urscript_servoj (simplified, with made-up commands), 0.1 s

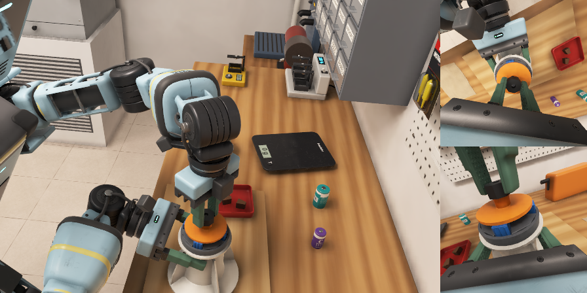R joints 113 3 -91 100 7 -95 -88, 596 74 101, 96 3 -26, 3 -100 -1, 79. L joints 140 10 -87 59 -77 106 -158, 595 75 192, -1 1 -100, 48 88 1, 29. Torso joints 353. Base. Camera 703 -403 729, -15 78 -61, 97 23 5
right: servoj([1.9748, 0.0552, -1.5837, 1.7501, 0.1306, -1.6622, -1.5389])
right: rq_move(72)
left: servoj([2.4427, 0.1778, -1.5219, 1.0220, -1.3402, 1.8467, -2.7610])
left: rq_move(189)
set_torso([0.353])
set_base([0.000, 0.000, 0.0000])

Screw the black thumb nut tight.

right: servoj([1.9756, 0.0543, -1.5861, 1.7504, 0.1292, -1.6611, -1.5408])
right: rq_move(92)
left: servoj([2.4357, 0.1804, -1.5070, 1.0267, -1.3490, 1.8474, -2.9115])
left: rq_move(163)
set_base([0.000, 0.000, -0.0001])
